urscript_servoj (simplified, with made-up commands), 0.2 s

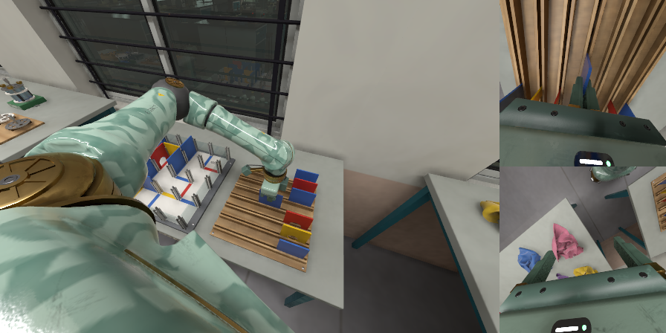R joints 115 -20 68 97 3 154 30, 403 -412 461, 0 0 -100, 0 100 0, 110. L joints 91 45 -112 110 98 -79 21, 426 208 74, 0 0 -100, 94 34 0, 3. Torso joints 326. Base. Head 41 48. Camera 131 52 593, 51 44 -74, 65 -76 0
right: servoj([1.9993, -0.3504, 1.1781, 1.6859, 0.0554, 2.6919, 0.5237])
right: rq_move(0)
left: servoj([1.5921, 0.7846, -1.9511, 1.9213, 1.7190, -1.3842, 0.3723])
left: rq_move(248)
set_torso([0.326])
set_base([0.000, 0.000, 0.0000])
set_head([0.7080, 0.8314])

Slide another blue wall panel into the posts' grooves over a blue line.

left: servoj([1.6366, 0.7984, -1.9434, 1.9514, 1.7685, -1.4199, 0.3848])
left: rq_move(255)
set_base([0.000, 0.000, 0.0002])
